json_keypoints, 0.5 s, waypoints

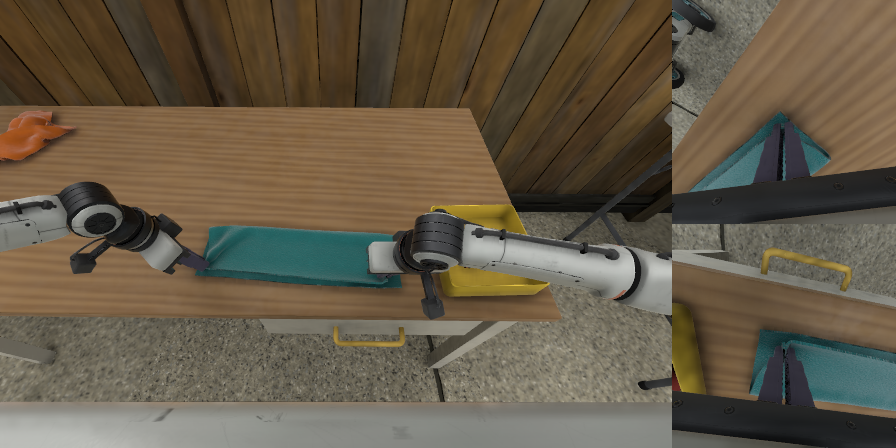R 419 -103 786, 29 11 -95, -6 99 10, 5. L 440 300 786, 19 -16 -97, 65 76 0, 5. Base. Head 0 55. Camera 143 0 1352, 58 0 -81, 0 -100 0
{"right": {"points": [384.2, -116.8, 900.3, 419.7, -115.7, 785.0, 418.3, -91.2, 787.5]}, "left": {"points": [417.5, 318.6, 902.4, 448.0, 309.1, 786.1, 432.0, 290.3, 786.1]}, "base": [0.0, 0.0, 0.000], "head": [0.001, 0.952]}

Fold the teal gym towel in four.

{"right": {"points": [379.6, -124.8, 900.1, 415.8, -133.8, 784.0, 413.4, -90.5, 788.1]}, "left": {"points": [409.7, 319.1, 900.4, 448.2, 319.5, 784.2, 416.7, 282.4, 783.8]}}
